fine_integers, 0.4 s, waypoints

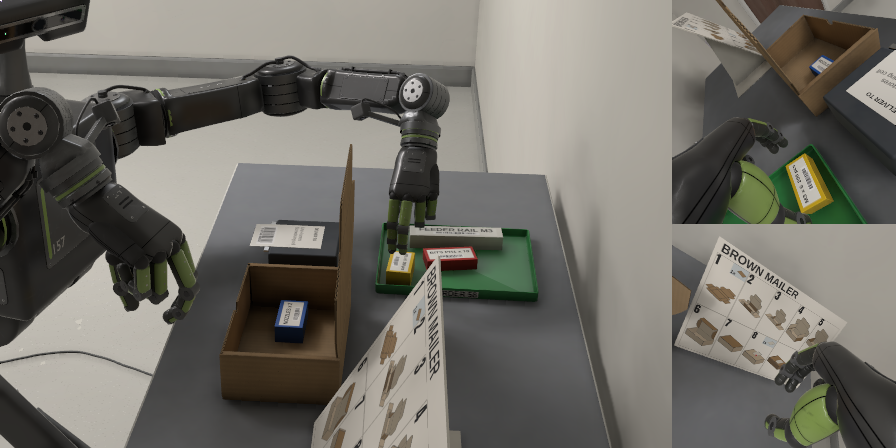R 440 -379 1145, 0 0 -100, 100 0 0, 34, tips 15 23 125, 24 71 125, 6 71 125, -10 40 66, -22 39 59. L 548 247 936, -1 -1 -100, -14 99 -1, 80, tips 15 1 124, 23 -94 125, 6 -94 125, -10 -40 66, -21 -39 59. Base. Camera 913 -1203 1723, -28 84 -46, 95 32 1
43968,-37871,114503,-22217,-22178,23,3353,1500,2260,12458,2360,7123,12515,592,7102,12488,-1010,3993,6648,-2157,3901,5938,54787,24696,93553,2264,-31198,116,8023,1461,99,12415,2346,-9405,12541,634,-9443,12540,-965,-4013,6623,-2103,-3941,5927,0,0,0

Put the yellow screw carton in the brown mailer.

43816,-37826,114600,-22207,-22178,3,3383,1506,2211,12443,2358,7142,12501,593,7053,12495,-1018,4001,6684,-2129,3917,5980,55161,24500,93403,2303,-31302,59,8017,1467,90,12418,2345,-9422,12539,610,-9443,12540,-970,-4015,6638,-2079,-3936,5919,62,-32,-9
